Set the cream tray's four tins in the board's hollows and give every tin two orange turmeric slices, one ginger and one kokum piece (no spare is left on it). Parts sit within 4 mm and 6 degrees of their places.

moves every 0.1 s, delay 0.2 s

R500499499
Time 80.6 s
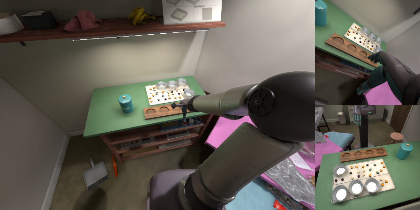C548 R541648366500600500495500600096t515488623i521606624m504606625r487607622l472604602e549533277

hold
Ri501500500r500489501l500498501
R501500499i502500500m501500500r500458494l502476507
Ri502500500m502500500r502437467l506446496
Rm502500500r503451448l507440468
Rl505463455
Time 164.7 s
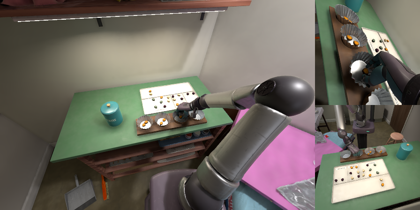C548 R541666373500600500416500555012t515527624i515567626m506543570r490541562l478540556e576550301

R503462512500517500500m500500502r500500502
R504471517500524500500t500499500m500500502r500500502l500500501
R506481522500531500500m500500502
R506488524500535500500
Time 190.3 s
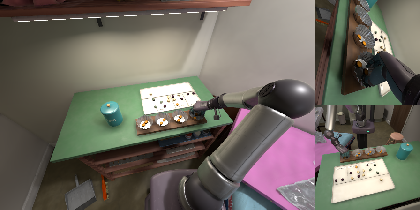C548 R569666378507598519406500533014t515527624i515567625m506544573r490540566l478540559e580553301

R500497499
R500486499l501500500
R499473500t500498500i500502500
R495460502
R489455507499499500500t500498500
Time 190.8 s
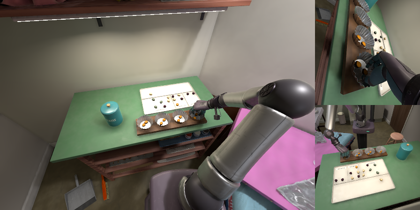C548 R569664378507598519406500533014t515526624i515567625m506544575r490540566l479539559e580552301

R475462519497498501500
R461475531495497502500
R448489542493496502500
R440498549493496502500
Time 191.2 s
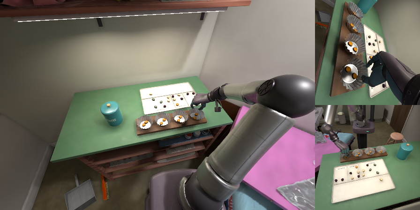C548 R566653380506598519405500532017t515524624i515569625m506544575r490540566l479539559e574547298

R435503552492496503500
R434505553492496503500
R436507551492495503500
R440511547493496502500
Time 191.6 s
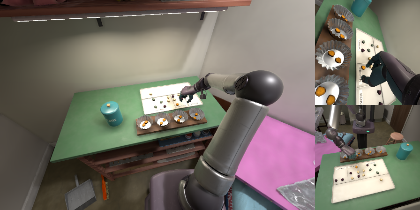C548 R546651397503600509404500527017t515524624i515569625m506544575r490540566l479539559e568553310

R453517537495497501500
R467520525497498501500e479531531
R482516513e487520519
Re493511510
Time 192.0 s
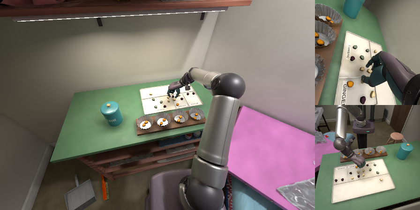C548 R528655411500600501403500523017t515524624i515569625m506544575r490540566l479539559e560565326

R497503501500500500500
R499500500
hold
hold
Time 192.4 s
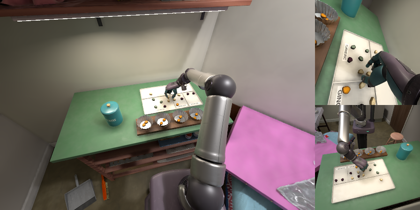C548 R524658413500600500403500522017t515524624i515569625m506544575r490540566l479539559e557569331

R499507500t500503500i500498500m500500499
R497514500t500506499i500495499m500500497r500500497l500500498
R495521500t500503500i500498500m500500499r500500499l500500501
R495522500t500499500i500501500m500500501r500500501l500500501
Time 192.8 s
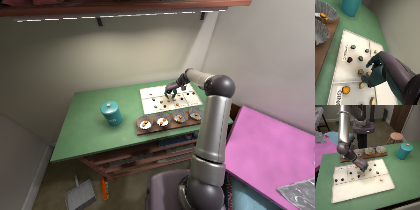C548 R524659414500600500403500523016t515525624i515568625m506544575r490540566l479539559e557570331

R497519500
R498516499t500503500i500497500
R500511499i499497500
R500507499i500497500
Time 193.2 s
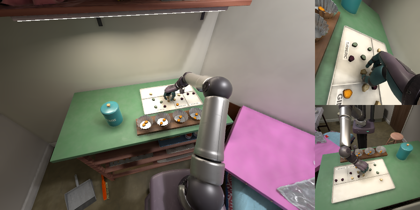C548 R523666414500600500403500523014t515526624i516567625m506544574r490540566l479539560e557573333

Rt500503500i500496500
R500502499t500499500i500501500
Rt500503499i500497499m500500499r500500499l500500499
Rt500505499i500496499m500500497r500500497l500500497
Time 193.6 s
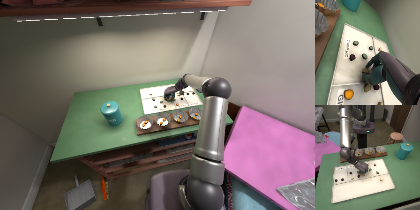C548 R523668414500600500403500522009t515530624i515564625m506544574r490540566l479539560e557574334

Rl501500497
Ri501496499m500500497r500500497
R501493499i501495499m500500497r500500497l501501498
R501481499t501505499m500500497l500500498
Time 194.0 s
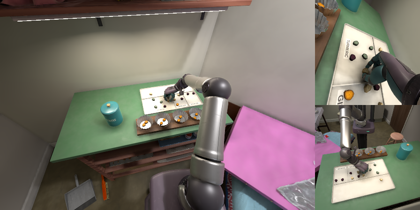C548 R522669414500600500403500522008t515531624i515564625m506544572r490540564l479539557e557575334

R498466495500497500500m500500497r500501498l500500498
R492455489500493500500
R482456478500486500500
R469465464500477500500t500505499m500500499r500501499l500501499
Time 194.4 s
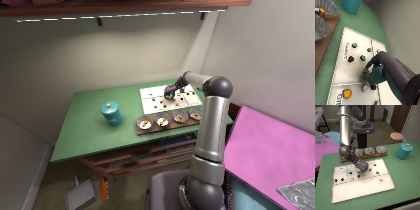C548 R522664414500600500402500522007t515531624i516564625m506544568r490540561l479539555e557572333

R459477451500469500500
R452485444500464500500
R450490440500462500500
R449492439499461500500
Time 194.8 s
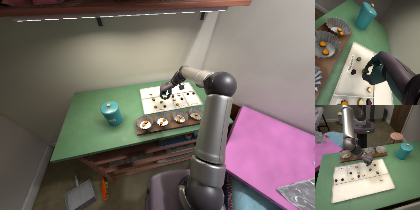C548 R512652402500600501400500495007t516531624i516564625m507544567r490541560l479540554e554565328

R449492438499461500500
R449493438499461500500
R450494439500461500500
R451496440500462500500
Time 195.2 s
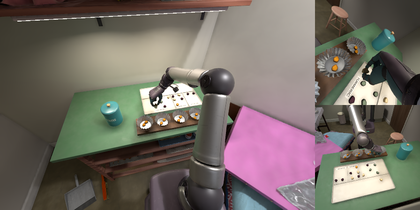C548 R496649382500600500411500454007t516531624i516564625m507544567r490541559l479540554e549560325

R456502447499466500500e472498500
R465512457499473500500
R477522471499481500500
R488528484
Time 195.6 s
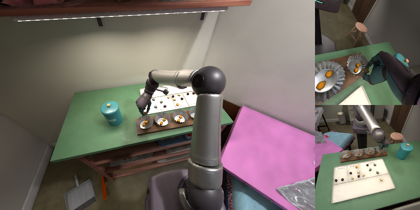C548 R480649364500600501437501422007t516531624i516564625m507544567r490541559l479540554e541557324

R496529493
R500528497
R501524498
R501520498
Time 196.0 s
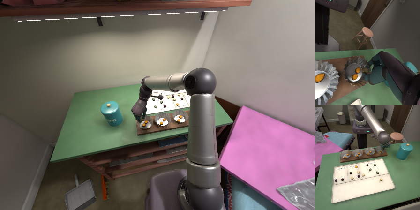C548 R476658359500600500448500415007t516531624i516564625m507544567r490541559l479540554e536560326

R501515499
R501511499
Rt500502499i500497499
Rt500499500i500499500
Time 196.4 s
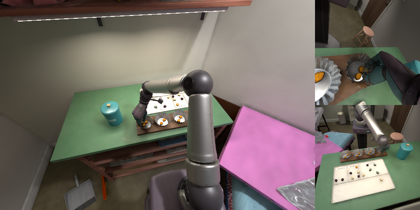C548 R476664359500600500448500415007t516531624i516564625m507544567r490541559l479540554e535564329

R501504500t500497500i500502500
Rt500496500i500504500
hold
R501503499500500501500t500496501
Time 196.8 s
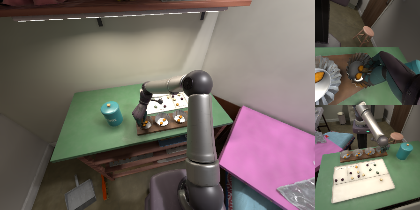C548 R476665359500600500448500415009t516531623i515566625m507544567r490541559l479540554e535564330

R501502499t500495501
Rt500494502
Ri500502500
Rt499493502i500503500
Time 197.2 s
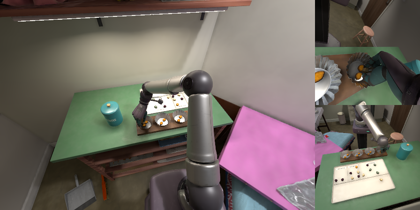C548 R476665359500600500448500415009t516531623i516566625m507544567r490541559l479540554e535564330

Rt499493502
Rt499493502
Rt499493502
Rt499492501i499504501
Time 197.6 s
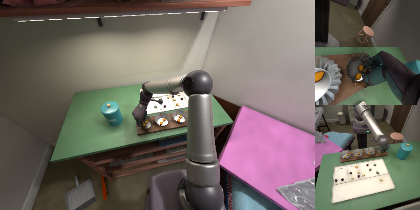C548 R476665359500600500448500415011t516529624i516567625m507544567r490541559l479540554e535564330

hold
Rt499492501
R501500500t499491501
R501490499
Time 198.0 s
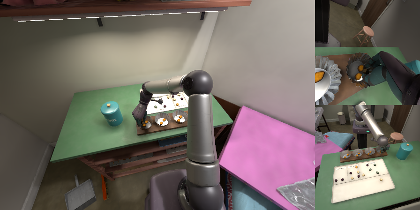C548 R476665359500600500448500415012t516528624i516567625m507544567r490541559l479540554e535564330

R501476500500501500500t499489501i499506501m500500502r500500502l500500501
R500461504500505500500t500495500i500504500l500499503
R500454509500510500500t500502500i500500499m500499505l501498503
R500458518500518500500t500505499i500498499m500499505r500500502l501498503
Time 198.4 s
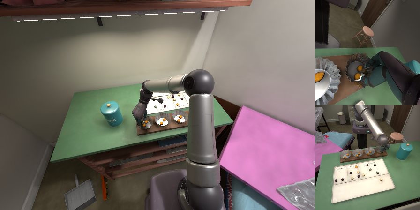C548 R476662359500600500448500415022t515520625i515571626m507544567r490541560l479540554e536563328

R499466526500526500500i500498500m500500504l500500502
R498475533500532500500r500500502l500501502
R498481536500536501500t500501500m500500502r499500502l500500501
R498486538500538501500l500500501
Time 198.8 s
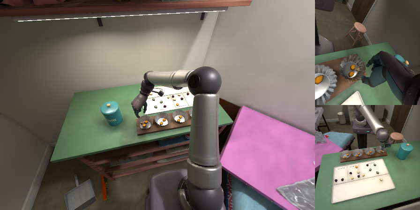C548 R475648365500600500431500428019t515523624i515571625m507543573r490541563l479539558e538558324

R498488538500538501500r500500502l500500501
R498489539500538500500r500499501e496494494
R499489539501538500500r500499501
R499489538501539500500
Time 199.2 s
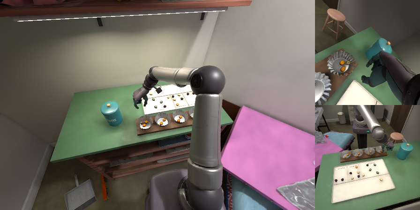C548 R474644378500600499407500463018t515523624i515570625m507543574r490541565l478539559e539556322

R500490537501539500500
R501492537501539500500
R501493536501538501500
R502494536501538501500
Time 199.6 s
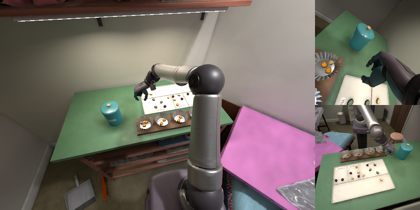C548 R473641390500600500400500505018t515523624i515570625m507543574r490540566l478539560e537554320

R503495535501538500500
R504496535501539500500
R504497534501539500500
R506498534501538500500
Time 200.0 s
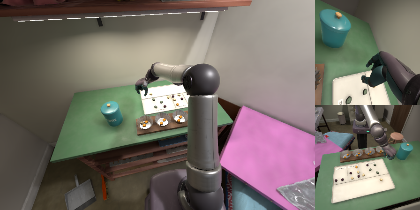C548 R474639402500600500411500547018t515523624i515570625m507543574r490540566l478539560e532552318

R507499533501538500500
R509502532501538500500
R510504531501539500500
R512507530501539500500
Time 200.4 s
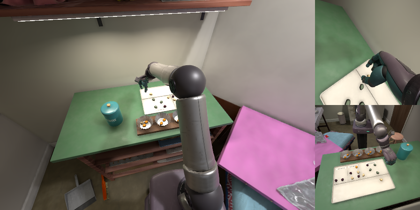C548 R476639413500600499439500579018t515523624i515570625m507543574r490540566l478539560e523552316

R514509529501539500500
R516513527501538499500
R518518525501537499500
R518526521501534499500
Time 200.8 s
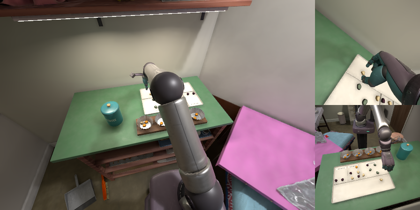C548 R479642424500600500478500598018t515523624i515570625m507543574r490540566l478539560e508557316

R516534517501529500500
R512537511500520500500
R507534506500512500500
R504523503
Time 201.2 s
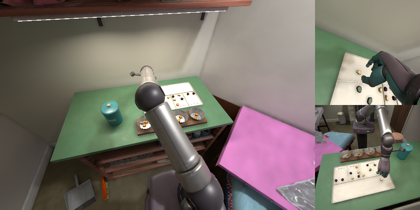C548 R485651431500600500515500599018t515523624i515570625m507543574r490540566l478539560e495569319

hold
hold
hold
hold
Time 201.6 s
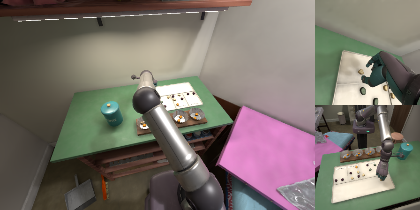C548 R486658432500600500522500598018t515523624i515570625m507543574r490540566l478539560e492576321

hold
hold
hold
R502499499
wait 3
R501500499500501500500
R502507501500502500500
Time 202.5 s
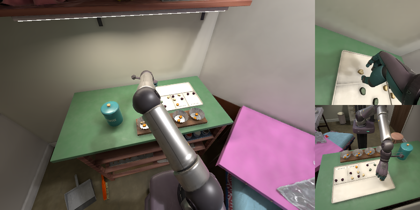C548 R486658432500600500522500598018t515523624i515570625m507543574r490540566l478539560e492576321

R502514503500504500500
R502520504500504500500
R502521504500504500500e492521506
R502519502
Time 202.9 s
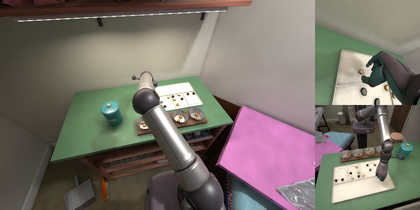C548 R486661433500600500524500597018t515523624i515570625m507543574r490540566l478539560e491578322

R501516500t500505500i500495500
R501511500
R501507499i500495500
Rt500504500i500495500
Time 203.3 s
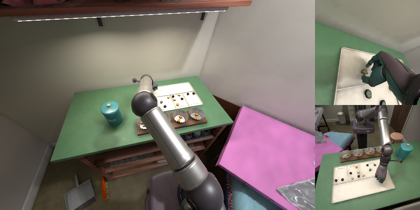C548 R487667434500600499527500596014t515526624i515568626m507543574r490540566l478539560e489583324

R501502499t500504500i500495500
Rt500504500i500494500
Rt500501499i500496499
Rt501505499i501493498m500500497r500500498l501500498
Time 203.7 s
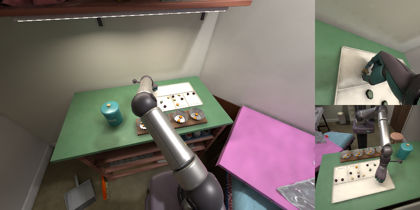C548 R487669434500600500527500596008t515530625i515563626m507543575r490540566l478539560e489584324

Ri501494498r500500497
R501493499t501507499i501493498m500500497r500500497l501500497
R501482498m500500497r500500497
R502468495m500500497r500500497l500500498
R504456489501501500500m500500497l500501498
R508456475500503500500
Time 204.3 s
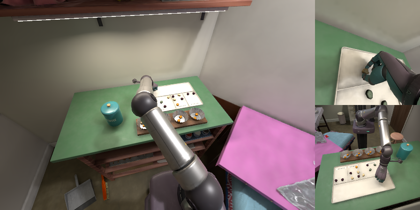C548 R487667434500600500527500596007t515530625i515562626m507543571r490540562l479539556e489583324

R512464457500505500500t500506498m500500498r500501499l500501499
R517474441500506500500
R520483430500507500500
R522489424500508500500
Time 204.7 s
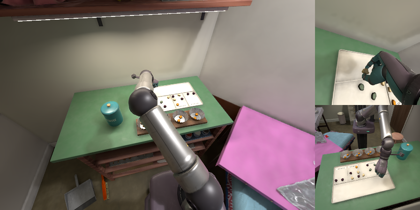C548 R488656429500600500529500596007t515530625i515562626m507544568r490540560l479540555e489573316

R522492422499508500500
R523493421499508500500
R523493421499508500500
R523494422499508500500
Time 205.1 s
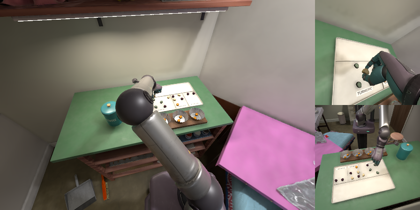C548 R495650405500600501537499593007t515530624i515562626m507544567r490541560l478540554e486559298

R522496424500508500500
R520503433500508500500
R516513447
R511522465499504500500
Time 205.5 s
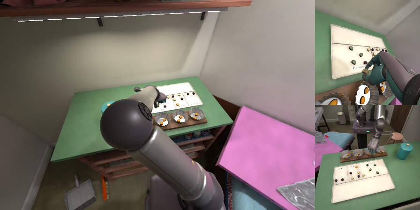C548 R502648380500600500545500589007t515530624i515562626m507544567r490541560l478540554e487550279

R507528481
R503530491
R502528497
R501525499
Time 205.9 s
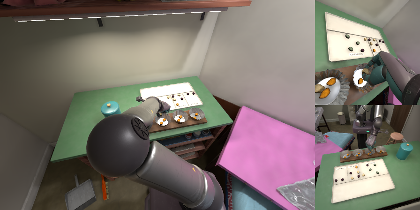C548 R506652367500600500550500587007t515530624i515562626m507544567r490541560l478540554e485549271

R501520499
R501515499
R501510499
R501506499t501503499i501497499
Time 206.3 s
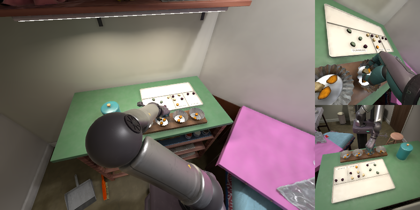C548 R506662366500600500550500586007t515530624i515562626m507544567r490541560l478540554e482553275

R501503499t500501500i500499500
Rt500498500i500502500
Rt500496500i499504500
hold
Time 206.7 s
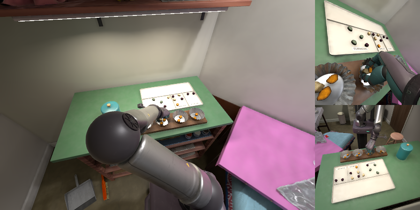C548 R506665366500600500550500587008t515530624i516562626m507544567r490541560l478540554e481554276

Rt500498500i500504500m500500501r500500501l500500501
Rt500501500i500502500m500499503r500500502l500500502
Rt500501500m500500505r500498503l500500503
Rm499500505r500499503l500500502
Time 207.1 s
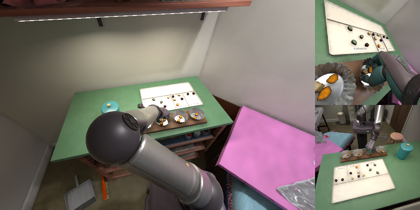C548 R506665366500600500550500587013t515526624i515566626m507544567r490541560l478540554e481554276

Rm499501503l500500502
Rm500500502r500500502
Rr500500502
Rm500500501
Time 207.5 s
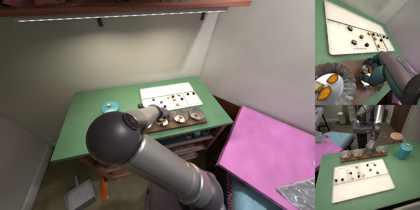C548 R506665366500600500550500587013t515527624i515568626m506543573r490540564l478540558e481554276

Rr500501501l501499501
R501497499t500497500i500502500
R501486499
R502473500
R505461506500502500500
R510456515500503500500
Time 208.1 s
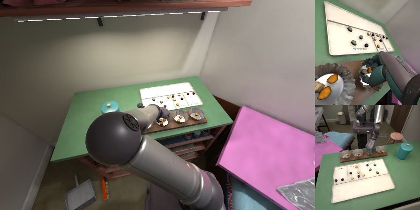C548 R506663366500600500550500587017t515524624i515569626m506543574r490540566l479539559e481554276

R520465532500507500500
R530478548500510500500
R539491562500514499500e497520556
R543499570500515499500e497528566
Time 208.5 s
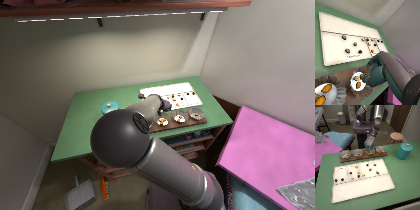C548 R509651372500600500554500584017t515524624i515569626m506543574r490540566l479539559e486549274

R545503573500516500500e501534571
R546504573501516500500
R547504573501516500500
R546505573501516500500
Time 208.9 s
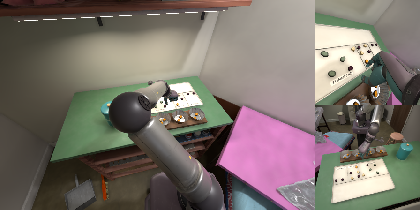C548 R521650391501600499566500575017t515524624i515569626m506543574r490540566l479539559e485556293

R545507571501515501500
R542510566501514501500
R533516552501511500500
R523520536500508500500
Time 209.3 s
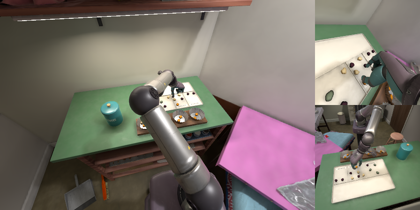C548 R537652418500600500580500561017t515524624i515569626m506543574r490540566l479539559e491570316

R513516520
hold
hold
R501500500501500500500
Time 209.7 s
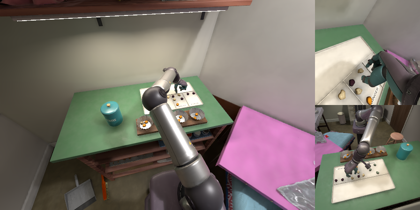C548 R544658430500600499585500553017t515524624i515569626m506543574r490540566l479539559e498583330

hold
hold
R502501500501497500500t501502500i500499500
R503503500501494500500
